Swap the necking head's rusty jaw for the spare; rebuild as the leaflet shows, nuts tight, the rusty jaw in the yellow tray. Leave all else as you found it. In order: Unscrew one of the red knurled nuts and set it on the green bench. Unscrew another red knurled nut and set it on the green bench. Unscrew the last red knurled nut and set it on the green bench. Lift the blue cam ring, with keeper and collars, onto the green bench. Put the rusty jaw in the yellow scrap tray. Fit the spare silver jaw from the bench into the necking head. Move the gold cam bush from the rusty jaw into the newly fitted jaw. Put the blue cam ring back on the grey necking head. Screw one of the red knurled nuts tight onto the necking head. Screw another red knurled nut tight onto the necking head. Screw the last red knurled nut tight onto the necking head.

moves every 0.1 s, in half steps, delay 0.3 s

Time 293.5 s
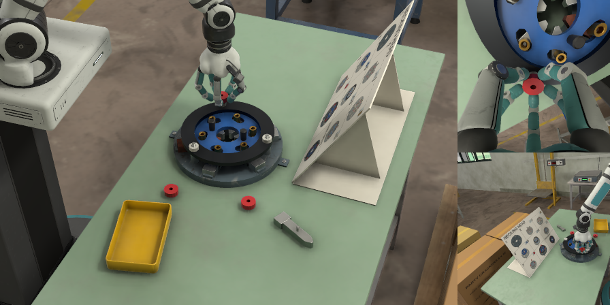C543 R489805632500600500416500554033t500475645i523492645m514520645r486519645l476492645e426663618

R497498499500602500500
R497498499500604500500
R497498499500604500500
R497498499500604500500l501500500
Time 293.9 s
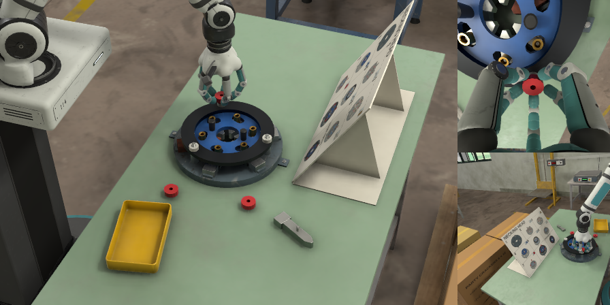C543 R489805632500600500480500598034t500475645i523492645m514520645r486520645l476492645e426663618

R497498499500604500500r500499500
R497498499500602500500
R497498499500602500500r500498500
R497498499499604498500
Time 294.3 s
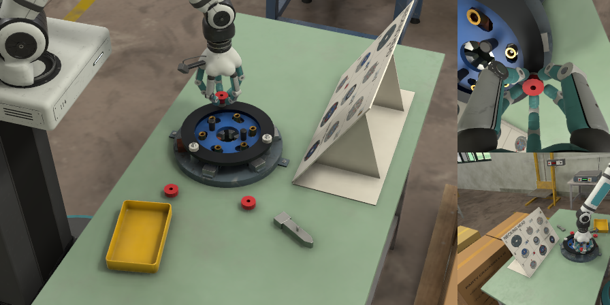C543 R489805632500600500547500588034t500475645i523492645m514520645r486520645l476492645e427663618

R497498499499604498500
R497498499502604499500
R497498499502604499500
R497498499500602500500
